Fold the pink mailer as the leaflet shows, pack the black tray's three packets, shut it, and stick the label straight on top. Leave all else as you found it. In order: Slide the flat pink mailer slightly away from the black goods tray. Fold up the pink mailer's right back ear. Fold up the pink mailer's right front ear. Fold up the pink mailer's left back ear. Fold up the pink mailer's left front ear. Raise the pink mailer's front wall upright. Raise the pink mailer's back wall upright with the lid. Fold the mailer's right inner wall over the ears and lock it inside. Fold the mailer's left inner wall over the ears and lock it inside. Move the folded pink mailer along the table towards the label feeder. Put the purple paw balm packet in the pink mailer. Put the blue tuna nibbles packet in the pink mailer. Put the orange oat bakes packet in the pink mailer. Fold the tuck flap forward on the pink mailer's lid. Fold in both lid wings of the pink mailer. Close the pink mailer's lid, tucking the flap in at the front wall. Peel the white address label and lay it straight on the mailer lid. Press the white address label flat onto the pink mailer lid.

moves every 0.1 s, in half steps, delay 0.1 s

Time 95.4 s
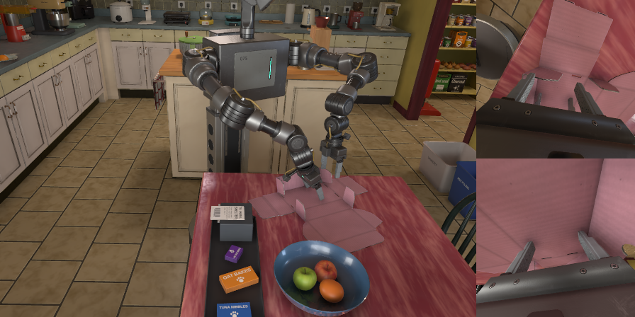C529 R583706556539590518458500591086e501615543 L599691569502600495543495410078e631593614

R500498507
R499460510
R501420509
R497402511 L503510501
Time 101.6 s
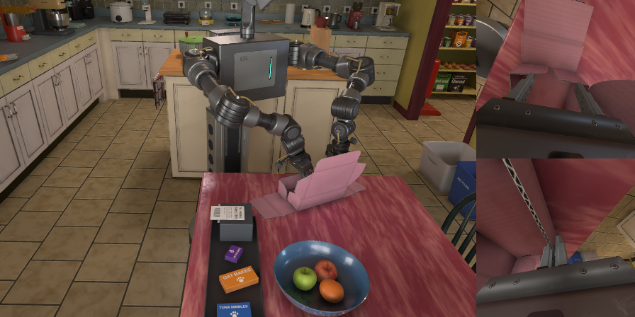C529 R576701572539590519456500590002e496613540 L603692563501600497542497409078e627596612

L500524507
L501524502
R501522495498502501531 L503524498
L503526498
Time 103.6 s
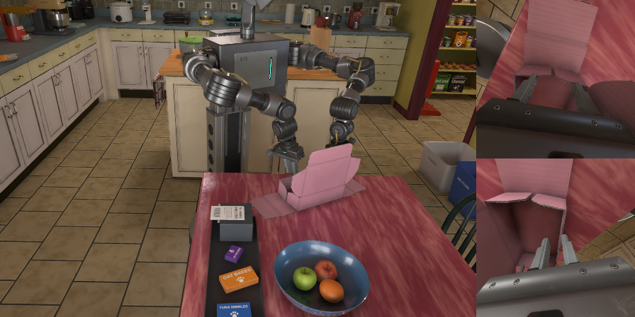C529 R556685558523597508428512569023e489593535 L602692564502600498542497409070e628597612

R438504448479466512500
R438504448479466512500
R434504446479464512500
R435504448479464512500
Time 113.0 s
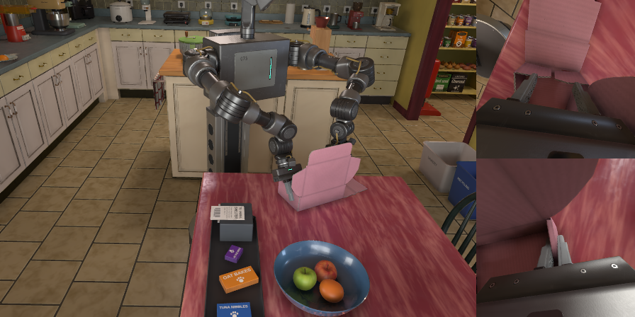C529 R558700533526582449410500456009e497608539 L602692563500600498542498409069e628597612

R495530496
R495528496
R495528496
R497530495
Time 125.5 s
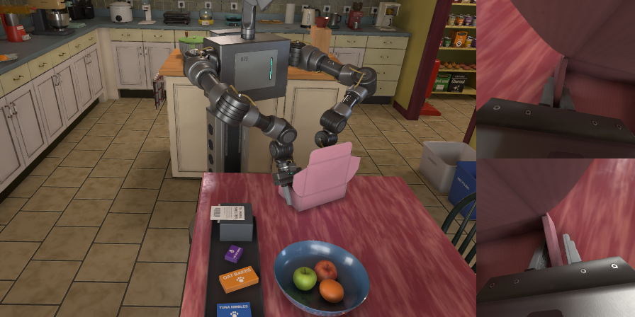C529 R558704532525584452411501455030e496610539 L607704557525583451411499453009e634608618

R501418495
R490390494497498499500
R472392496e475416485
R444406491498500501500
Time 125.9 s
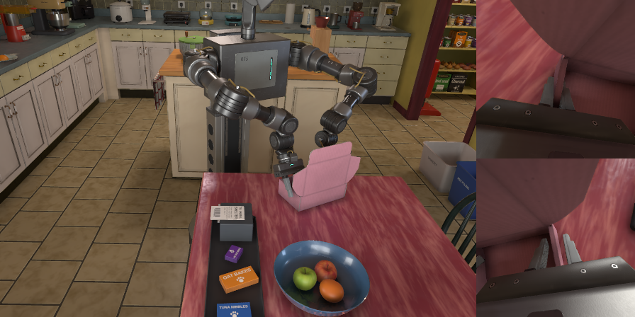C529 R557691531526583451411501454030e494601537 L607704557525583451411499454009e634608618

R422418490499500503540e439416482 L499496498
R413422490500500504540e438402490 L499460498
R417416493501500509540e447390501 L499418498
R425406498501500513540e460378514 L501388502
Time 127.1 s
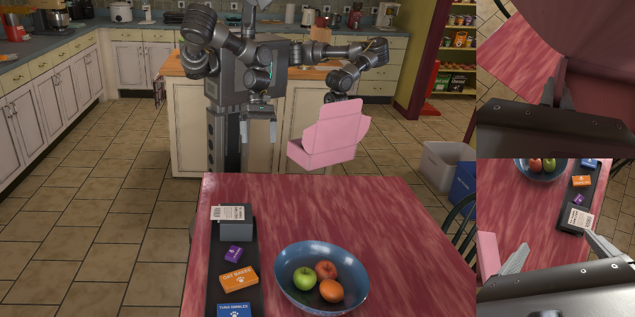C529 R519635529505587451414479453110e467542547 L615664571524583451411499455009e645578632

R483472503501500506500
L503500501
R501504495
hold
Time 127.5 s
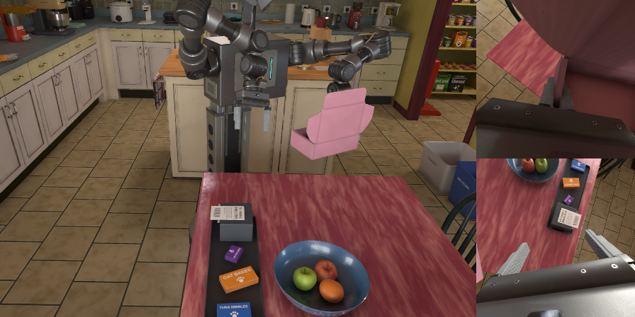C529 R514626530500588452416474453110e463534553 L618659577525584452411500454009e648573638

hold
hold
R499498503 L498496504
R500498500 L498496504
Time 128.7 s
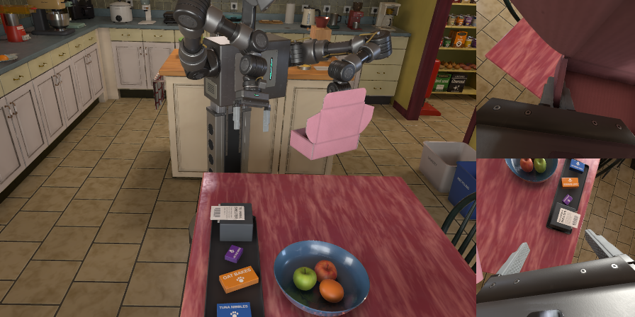C529 R512626529499588452415474454110e462534553 L617658576524584451411499455009e647573637

L497498499 B500500474
R497500499 B500500469
B500500464
B500500460
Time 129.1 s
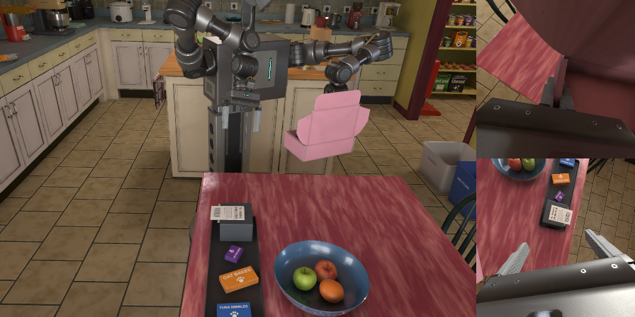C529 R502626529496588452412474460110e454534557 L610658569520584450408500462009e645572626

R498500501 L497500499 B500500455
B500500450
B500500445
B500500441
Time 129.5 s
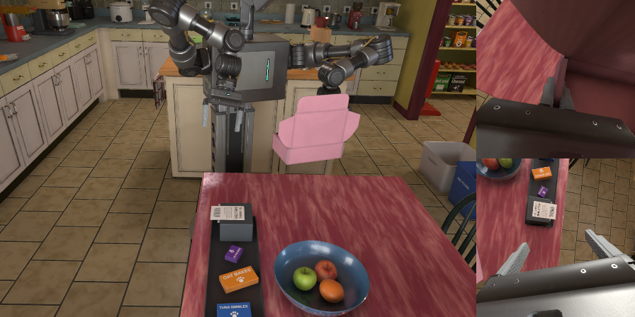C529 R484626531490588453408474472110e440534564 L596658556514584448404500473009e638572609

R498500501 B500500437
B500500434
B500500431
R498498501 B500500427
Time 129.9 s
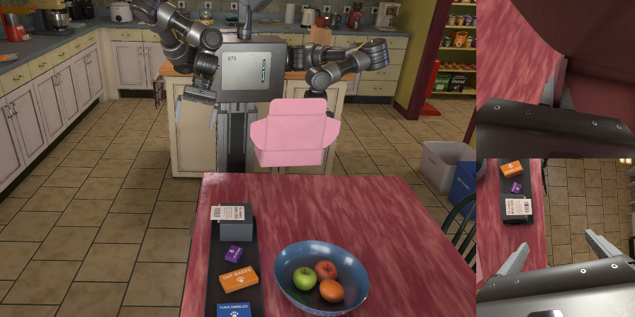C529 R460626537482588455404474488110e422534577 L574658542505584446400500491009e625573587

L498498501 B500500423
B500500420
B500500418
B500500416
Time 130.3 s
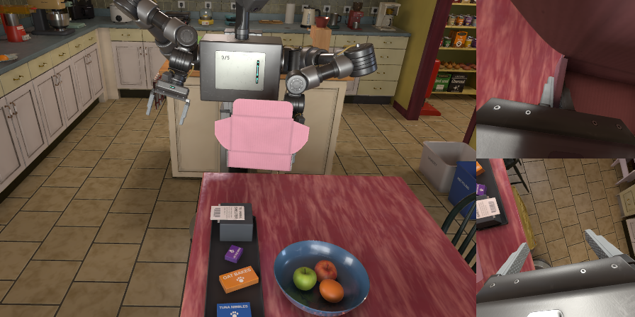C529 R432626549473588460404474509110e403534597 L545658530493584446401500512009e604572563

L500500500 B500500414
B500500412
B500500410
R499500503 B500500408
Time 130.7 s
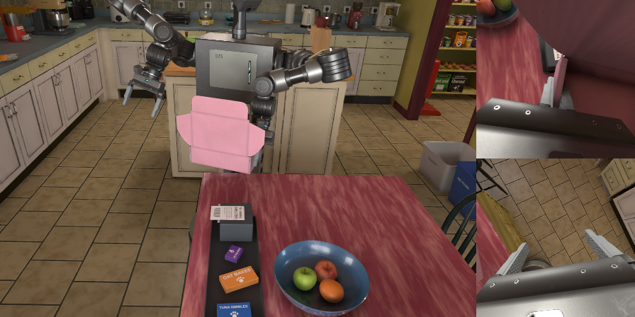C529 R405626571464588468409474532110e388534624 L510658525480584450407500536009e575573542

L499498503500502500500 B500500409
B500500408
L501498502 B500500408
B500500408
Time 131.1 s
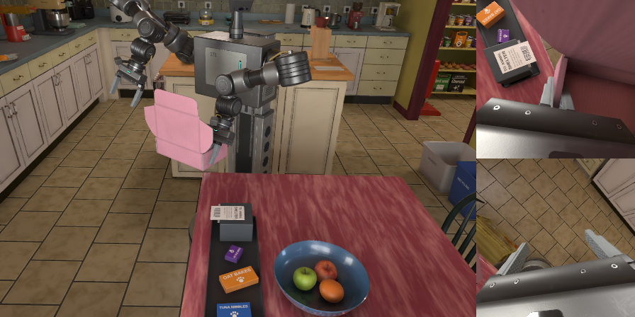C529 R382626600457588478420474555110e380534656 L471658529468584457420500560009e539573529

B500500408
B500500408
B500500410
B500500410
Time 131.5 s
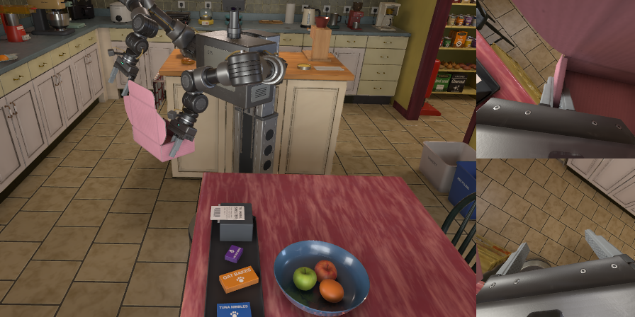C529 R368626635453588490437474573110e380534689 L435658542458584467438500578009e501573525

B500500413
B500500415
B500500416
B500500418
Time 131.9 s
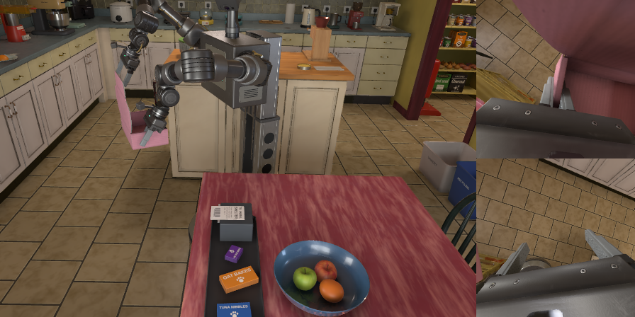C529 R363626670452588502457474587110e389534719 L405658564451584478459500591009e464573530

R500500500 B500500422
B500500424
B500500428
B500500430
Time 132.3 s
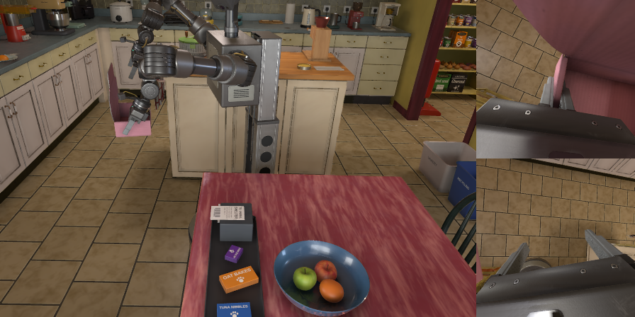C529 R366626702454588513478474594110e402534744 L384658589447584490481500598009e433573543

B500500435
B500500438
B500500442
R501498497 B500500446
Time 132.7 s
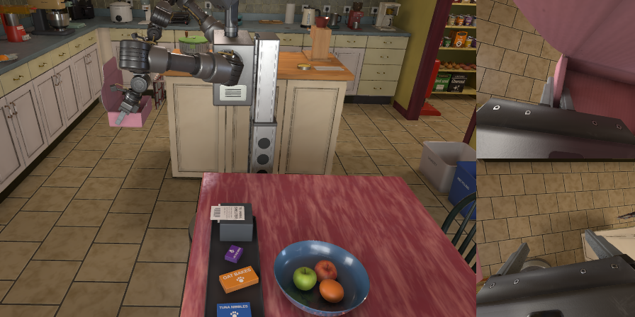C529 R375626728457588522496474597110e418534762 L370658613446584500500500600009e410573559

L502500499 B500500451
B500500456
L501500497 B500500460
L501498497 B500500465
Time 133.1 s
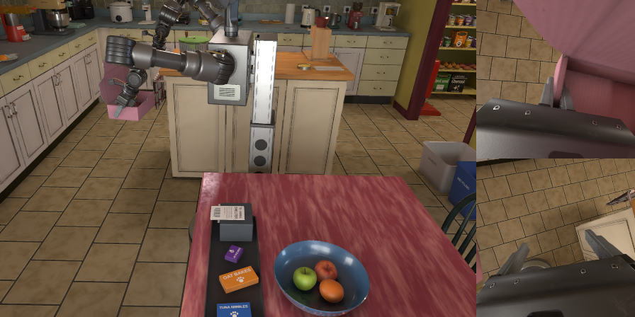C529 R384626746461588528510474596110e432534774 L363658633447584508515500599009e395573574

R499500498 B500500469
B500500475
L502500499502498499500 B500500480
B500500485
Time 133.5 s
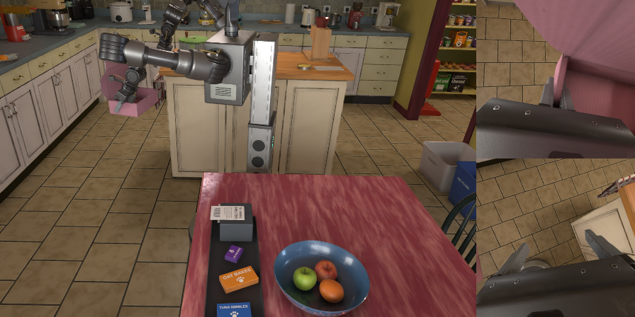C529 R391626757463588531519474595110e442534780 L360658646448584513523500597009e387573584

L501500497 B500500490
R499500498 B500500495
hold
hold
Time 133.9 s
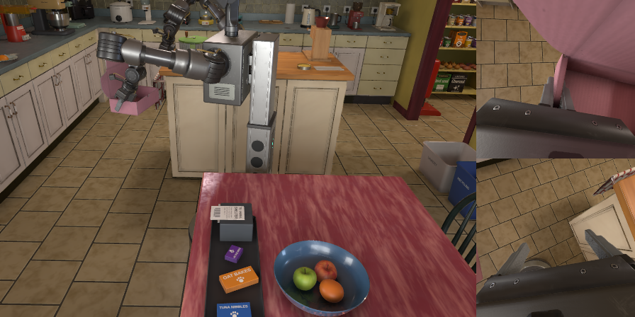C529 R394626760464588532522474594110e445534782 L360658651448584514526499597009e384573587

hold
B502500502
B506500507
B511500514
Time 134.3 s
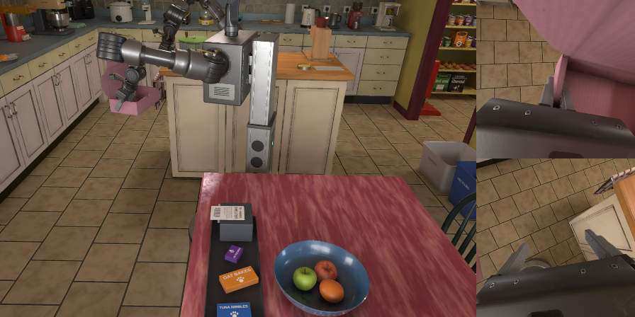C529 R394626760464588532522474594110e445534782 L360658650448584514526499597009e384573587

B516500521
L496502498 B521501527
R496500498 B526501533
B531501539
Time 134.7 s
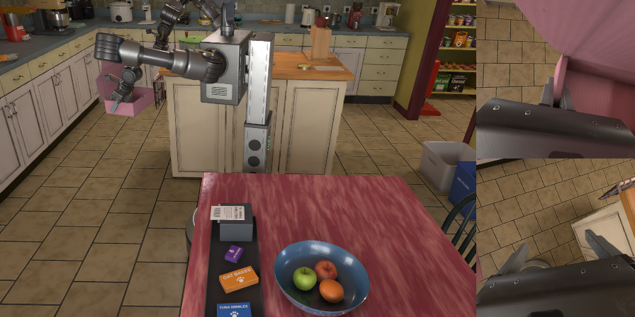C529 R381626754462588530516474595110e428534778 L354658642447584511519499598009e383573579

B535501543
L499500498 B540502550
B544502556
R498500497 B548503560
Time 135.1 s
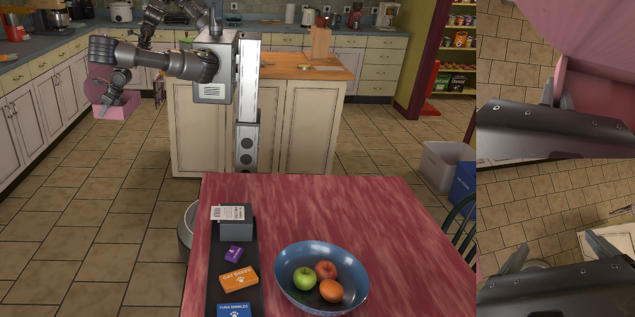C529 R360626742459588526505474597110e407534772 L346658628446584505508499600009e381573570

B551503564
B555504569
R499500498 B558504571
L502500499 B561504576
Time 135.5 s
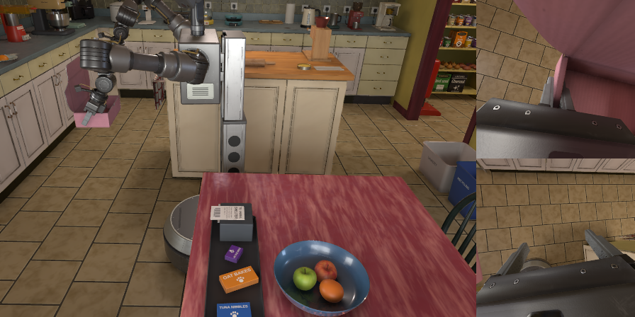C529 R329626717455588518488474596110e369534755 L336658603446584495490499600009e381573552

B563505577
R501500497 B566505583
B569506585
B569506586
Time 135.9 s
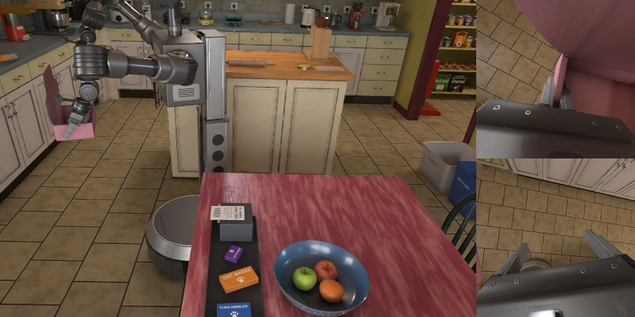C529 R297626680452588507466474591110e328534726 L330658570449584483468499595009e386573530

B571506589
B571506588
B573506589
B572507590
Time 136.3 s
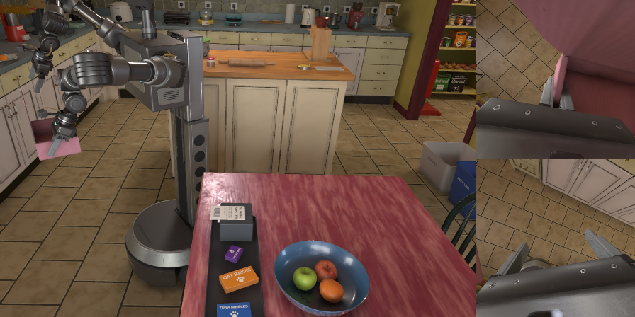C529 R273626630452588495445474579110e291534682 L332658532455584471445499584009e396573508

B572507589
L503500498 B570507587
B570506584
B568506584
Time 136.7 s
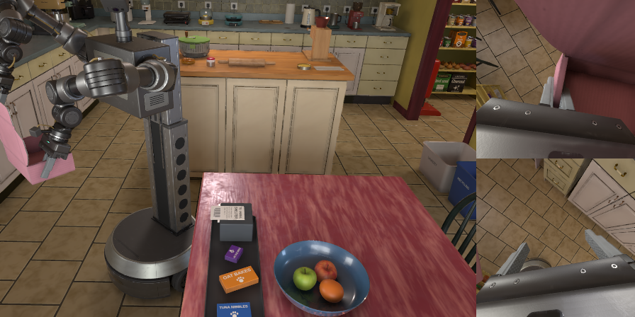C529 R262627574455588483426474562110e266534630 L345658495464584460425499566009e413573488

B567506582
B566506582
B563505577
L502500499 B560505573
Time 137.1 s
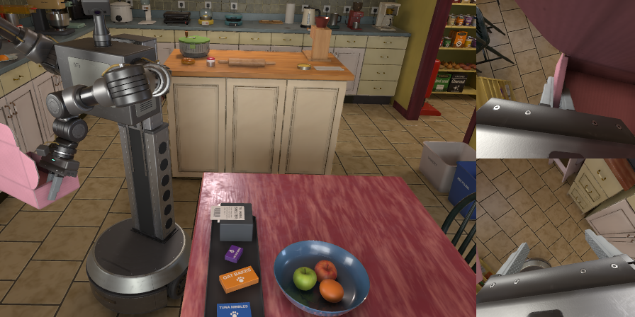C529 R265626521461588472413474542110e255534576 L365658465475584453411499546009e432573474

B558505569
B554504564
B551504559
B546503555
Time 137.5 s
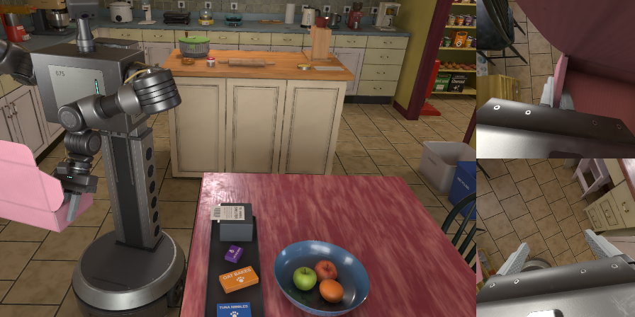C529 R278626477467588465406474523110e257534528 L388658443485584448404499526009e452573467

B542503549
R500498504 L499498503 B539502543
B534502537
B529501531
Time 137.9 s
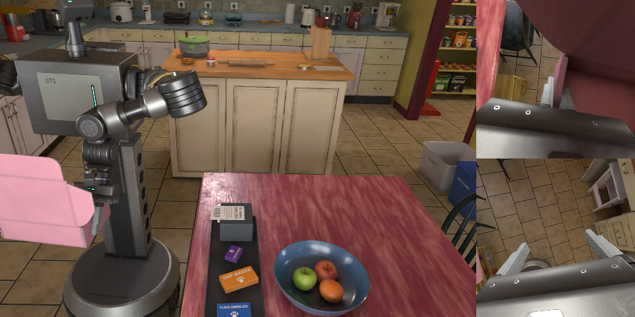C529 R295626446473588460404474507110e266534493 L408658430494584447401499510009e467573464

R498498504 B524501525
L498496504 B520501519
R498498504 B514501514
L497496502 B510501510
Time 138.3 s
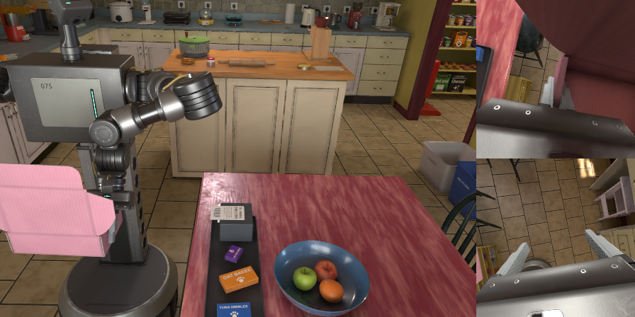C529 R305626430477588458403474499110e272534474 L420659423498584446400499502009e476573463

B505501505
hold
hold
hold
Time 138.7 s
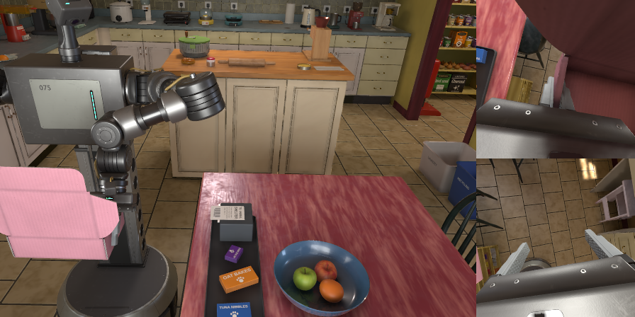C529 R307626426478588457403474497110e273534470 L422658421499584446400499500009e477573461

hold
hold
R500500500
R498500501
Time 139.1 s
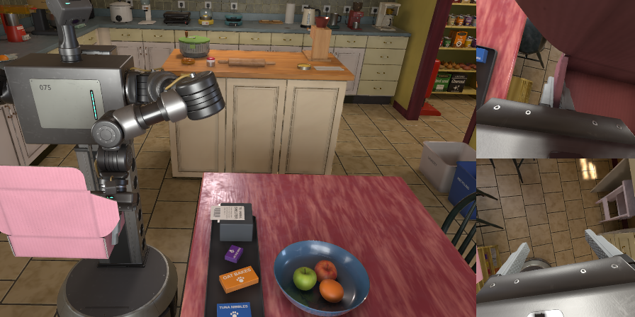C529 R307626426478588457403474497110e273534470 L422658422499584446400499500009e477573462

hold
hold
hold
B500500500
B500500502
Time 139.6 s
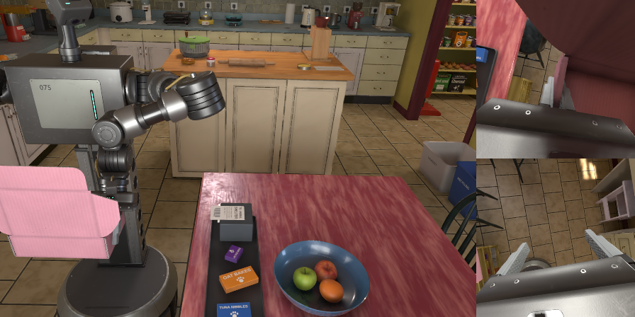C529 R308626426478588457403474497110e273534470 L422658422499584446400499500009e477573462

B500500507
B500500515
B500500523
L503500501 B500500531
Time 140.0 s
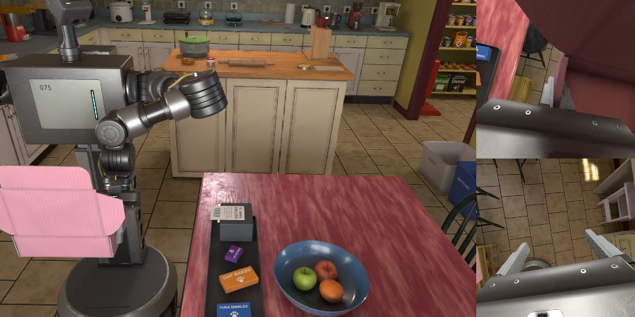C529 R311626425479588457404474494110e275534468 L426658423501584446400499497009e479573464

B500500538
R503498501 B500500544
R503500501 L501498502 B500500550
B500500556
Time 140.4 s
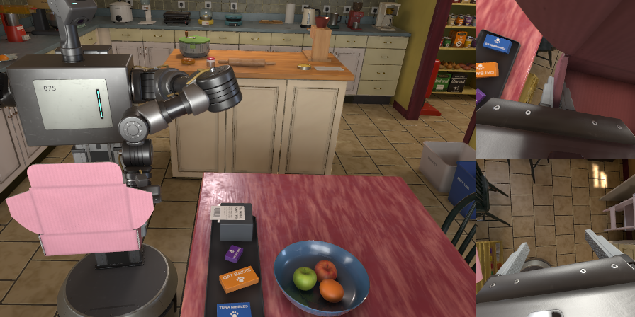C529 R326626419484588454405474483110e285534460 L441658431507584447401499486009e488573476

B499500562
R502498499 L501500502 B499500568
R503498501 B499500572
B500500578
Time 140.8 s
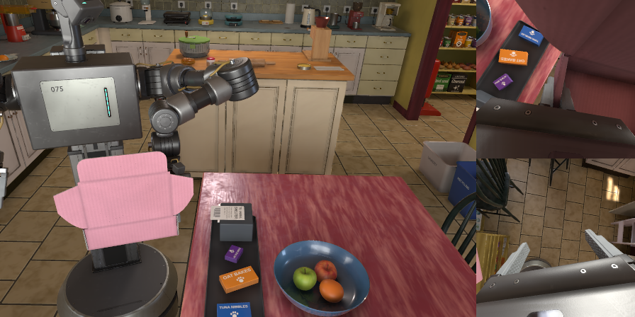C529 R352626415493588452409474467110e302534447 L462658447516584449405499468009e500573498

L501500502 B500500581
B499500583
B499500584
B499500588
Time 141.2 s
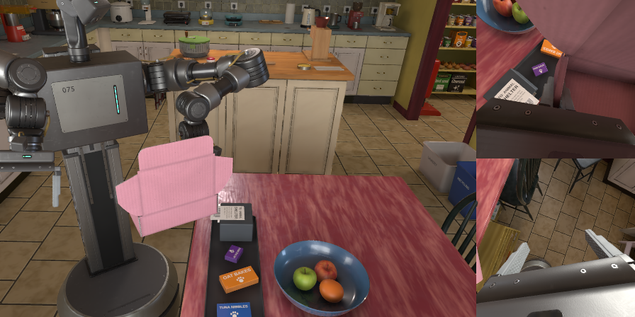C529 R385627415504588452419474447110e329534436 L485659472528584454415499447009e510573531

B499500590
B499500589
B499500590
B500500589
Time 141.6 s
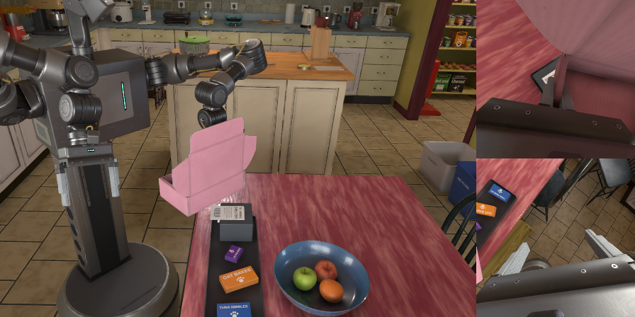C529 R420626425516588454435474428110e360534431 L502658505538584462431499428009e511573568

L498498501 B499501589
B499501586
B499501583
B500501581
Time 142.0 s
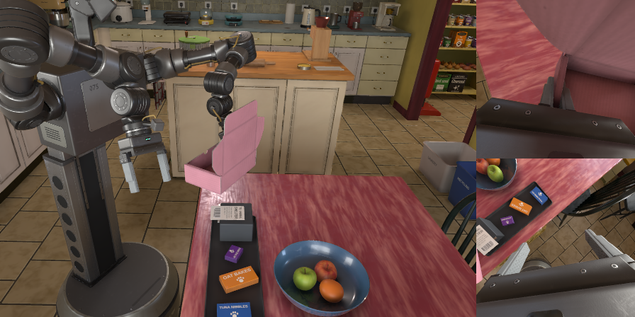C529 R450626443526588460455474414110e392534434 L510658541546584473451499413009e504573604

B499501577
B499501572
B499501568
L499498498 B500501563
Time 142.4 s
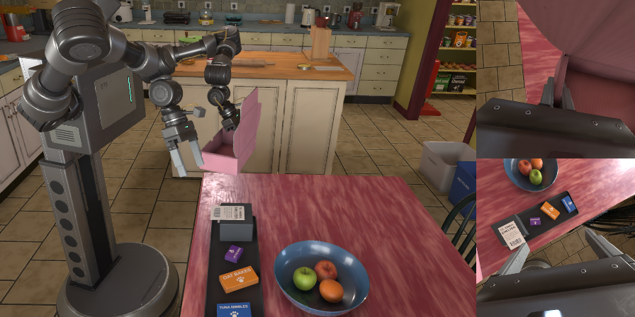C529 R473626464534588466474474407110e418534443 L510658572551584484471499404009e490573634

B499501557
R499500498 B499501550
B499501544
B500501538
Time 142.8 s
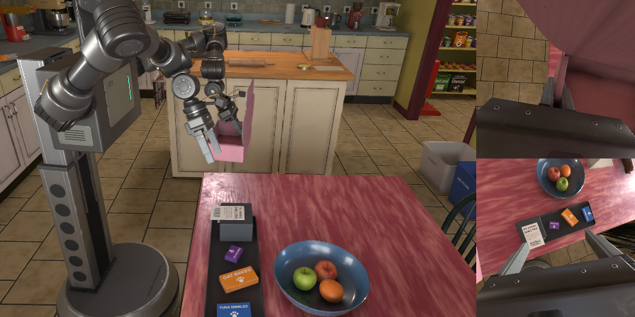C529 R486626482539588472490474404110e436534453 L506658595553584492486499401009e475573653

L499498498 B499501531
R499500498 L501500497 B499501523
B499501516
L500498496 B500501508
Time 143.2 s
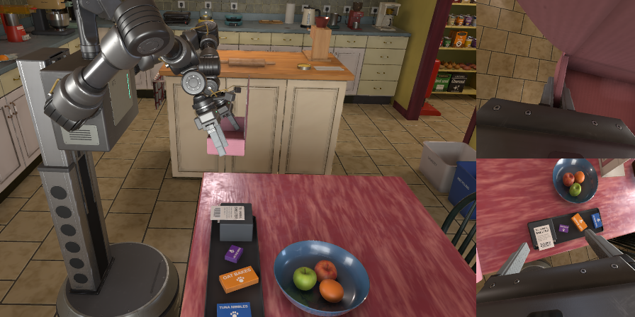C529 R491626492541588475498474403110e445534460 L502658607554584496494499400009e466573663

hold
R501500497
hold
hold
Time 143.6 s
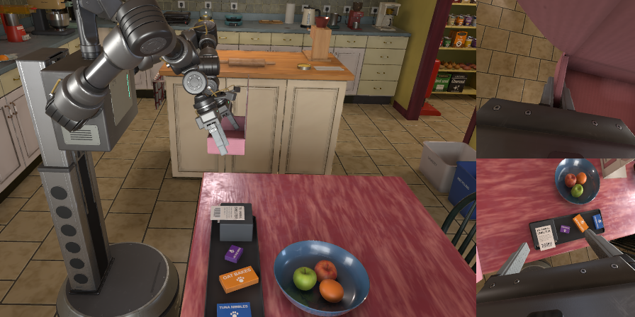C529 R492626493542588476498474403110e446534461 L502658607554584497495499400009e465573664

hold
hold
R501506497501502502467 L503500494 B500500500
R505534481507508512500 L518500464500498500500
